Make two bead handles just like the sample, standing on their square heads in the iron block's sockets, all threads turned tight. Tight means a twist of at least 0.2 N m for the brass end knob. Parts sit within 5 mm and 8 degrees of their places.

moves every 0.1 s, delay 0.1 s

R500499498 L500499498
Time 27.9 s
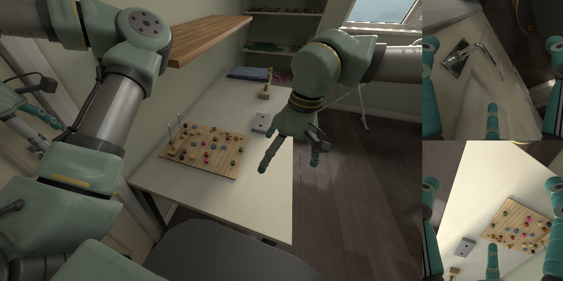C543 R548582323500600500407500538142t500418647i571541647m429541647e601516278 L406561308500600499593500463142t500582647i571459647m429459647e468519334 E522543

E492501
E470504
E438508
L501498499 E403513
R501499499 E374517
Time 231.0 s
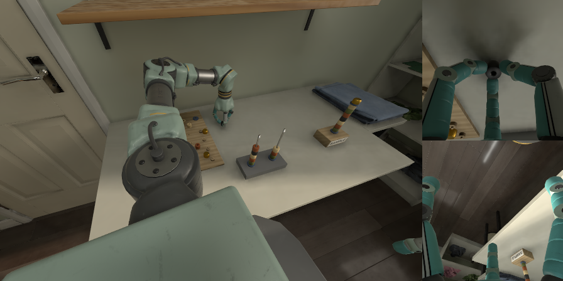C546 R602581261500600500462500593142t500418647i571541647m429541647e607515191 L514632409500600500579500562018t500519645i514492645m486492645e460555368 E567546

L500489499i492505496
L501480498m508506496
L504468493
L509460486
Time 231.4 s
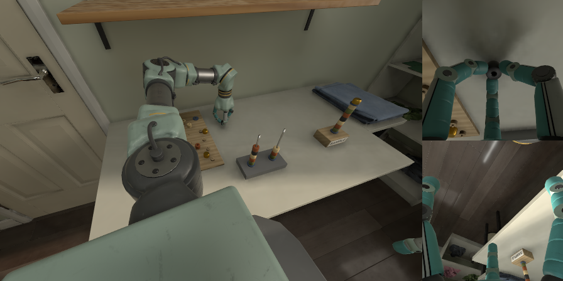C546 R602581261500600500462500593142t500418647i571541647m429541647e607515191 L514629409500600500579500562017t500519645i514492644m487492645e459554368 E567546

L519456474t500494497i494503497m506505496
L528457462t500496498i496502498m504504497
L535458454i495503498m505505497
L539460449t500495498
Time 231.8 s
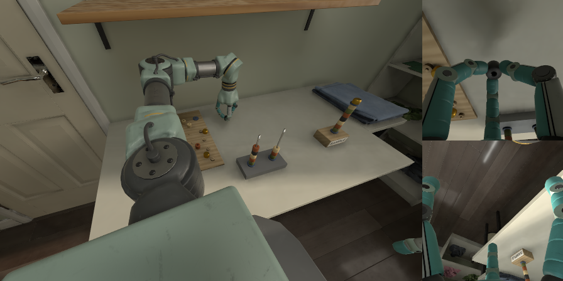C546 R602581261500600500462500593142t500418647i571541647m429541647e607515191 L519619404500600500579500562017t500519645i514492644m487492644e458553368 E567546

L540460447t500494497i494504497m506505497
L540460446
L540459447t500493497m507505496e532485505
L539458448i493505496e535482505
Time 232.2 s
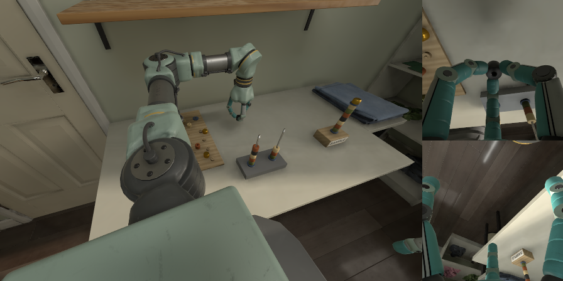C546 R602581261499600500462500593142t500418647i571541647m429541647e607515191 L531607389500600500579500562017t500519645i514492645m486493645e463551369 E567546

L537454450t500492497m508506496
L535450452
L534448454
L535450454i493506496
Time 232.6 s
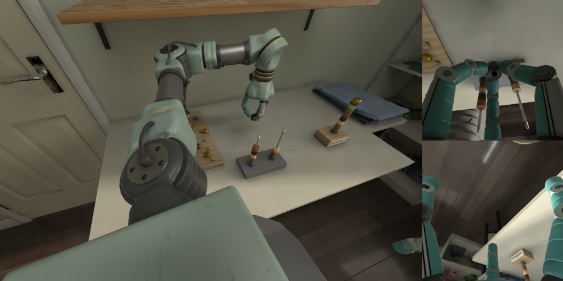C546 R601581261500600500462500593142t500418647i571541647m429541647e606515191 L543594374500600500579500562017t500519645i513492644m487493645e473545370 E567546

L537458450
L539469448
L535479453
L528487462t500494497i495504497m505505497
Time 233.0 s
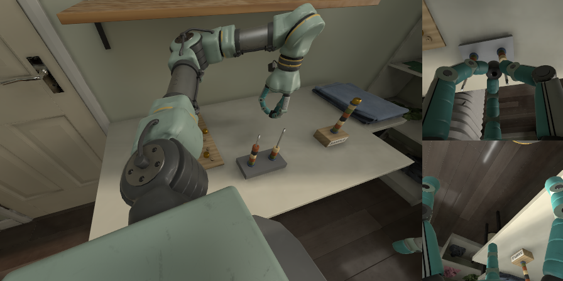C546 R601581261500600500462500593142t500418647i571541647m429541647e606515191 L554581360500600500579500562017t500519645i514493644m487493645e486538370 E567546

L517493476500500500500t500495498i497503498m503504498
L508496487
hold
Lm503504498
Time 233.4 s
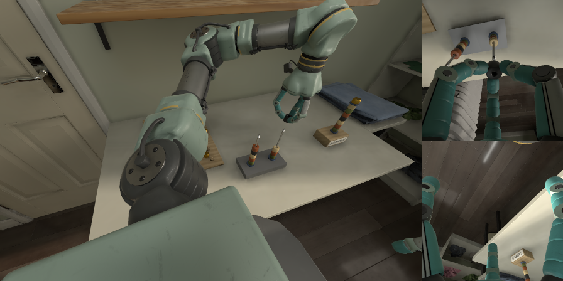C546 R601581261499600500462500593142t500418647i571541647m429541647e606515191 L561578351500600500579500562017t500519645i514493644m487493645e495536369 E567546

hold
hold
L499506498
L498514497
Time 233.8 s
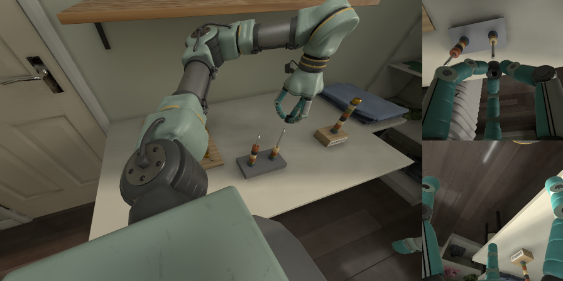C546 R601581261500600500462500593142t500418647i571541647m429541647e606514191 L561578350500600500579500562017t500519645i514493644m487493645e495536369 E567546

L498520497
L498520497
L499517498
L499514498
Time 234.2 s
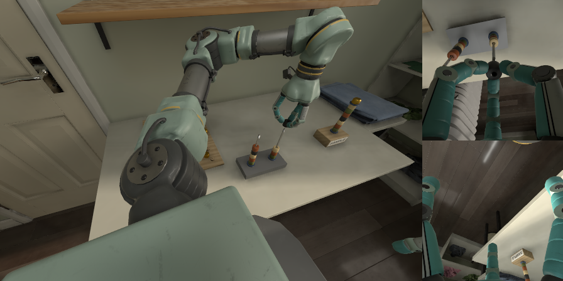C546 R601581261500600500462500593142t500418647i571541647m429541647e606515191 L561584350500600500579500562017t500519645i514493644m487494645e495539369 E567546

Li498503499
hold
L499501499
Lt500494498i496504498m504503498
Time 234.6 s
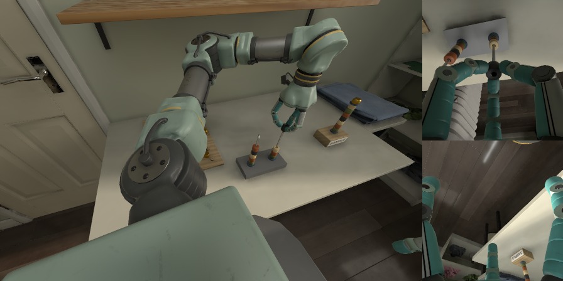C546 R601581261500600500462500593142t500418647i571541647m429541647e606515191 L561587350500600500579500562017t500519645i515493645m487494645e494540369 E567546

hold
hold
L500510499
L500523499
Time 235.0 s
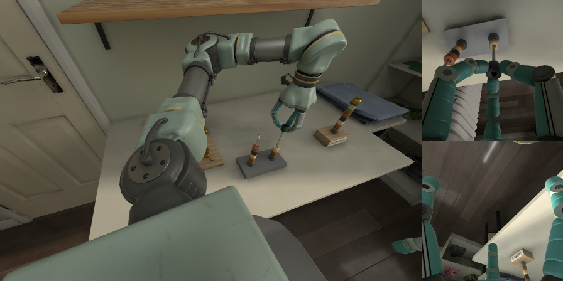C546 R601581261500600500462500593142t500418647i571541647m429541647e606515191 L561587350500600500579500562017t500519645i515494645m486493645e494541369 E567546

L500541499i495502498m505505497
L499552499
L499552499
L499544498t500495498
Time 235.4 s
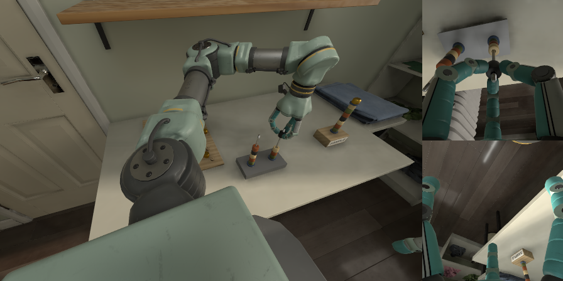C546 R601581261500600500462500593142t500418647i571541647m429541647e606515191 L561599350500600500579500562018t500519646i515494645m486492645e494547370 E567546

L499528498t500498499i499501499m502502499
Lt500501500i501500500m499500500
Lt500502500i502499500m498499500
hold
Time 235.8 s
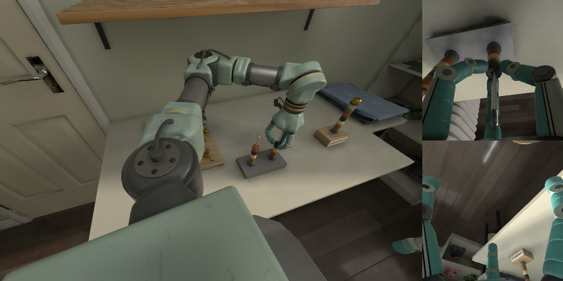C546 R601581261500600500462500593142t500418647i571541647m429541647e606515191 L561608350500600500579500562020t500520646i516493645m485492645e493551370 E567546

hold
L500497499
L500487499i501499500m498499500
L500474499i502498501m498498501
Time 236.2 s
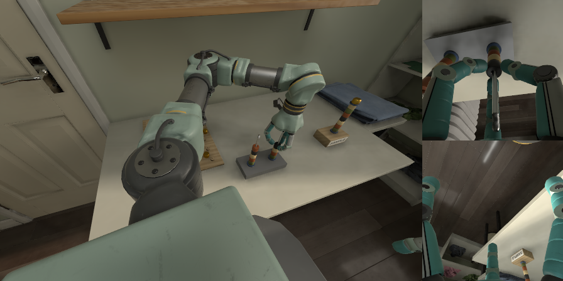C546 R601581261500600500462500593142t500418647i571541647m429541647e606515191 L561609350500600500579500562022t500521646i517493645m484491645e493551370 E567546

L500455498t500501501i502497502m497498501
L499441498
L497434499t500501501i501498501
L493437500t500501500
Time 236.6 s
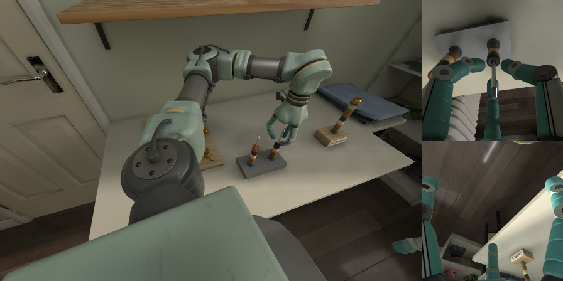C546 R601581261500600500462500593142t500418647i571541647m429541647e606515191 L561599350500600500579500562027t500522646i519490646m481489646e494546370 E567546

L483451502i501499500
L470468505
L454484510
L440495513
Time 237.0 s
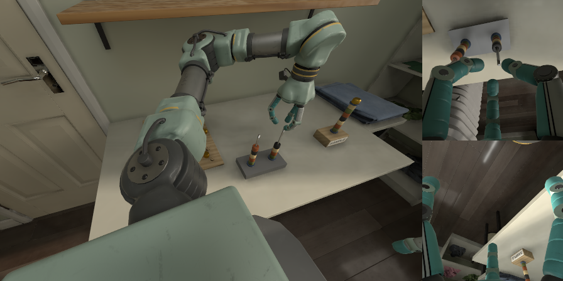C546 R601581261499600500462500593142t500418647i571541647m429541647e606515191 L557583351500600500579500562029t500523646i520489647m481489646e491539370 E567546

L431502515
L427507516
L429516515
L432525514
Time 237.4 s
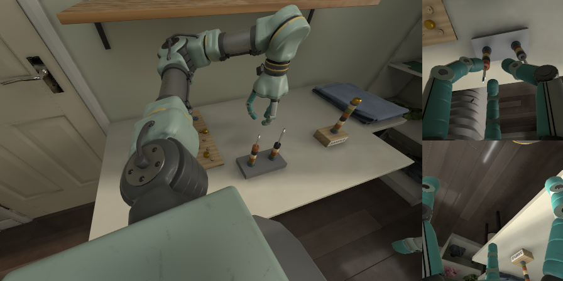C546 R601581261500600500462500593142t500418647i571541647m429541647e606515191 L539582355501600500579500562029t500523646i520489647m481489646e472543370 E567546

L436535513
L438541513
L440545513
L440546512e440530470
